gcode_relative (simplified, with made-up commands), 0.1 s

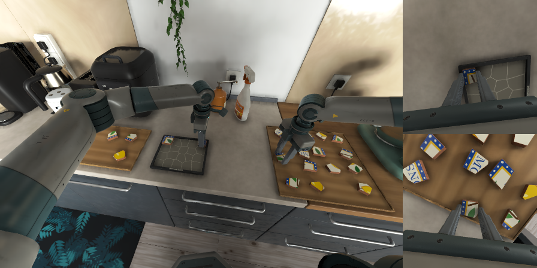R 497 -396 28, 0 0 -100, -100 -8 0, 45. L 618 -63 28, 0 0 -100, -96 26 0, 32. Base. Head -6 46. Camera 136 -11 585, 69 -7 -72, -10 -99 0

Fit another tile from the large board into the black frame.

T1 G91 G1 X0.2 Y1.0 Z4.9 A0.0 B0.0 C0.0 S35.0
T2 G91 G1 X0.0 Y0.0 Z0.0 A0.0 B0.0 C0.0 S0.0
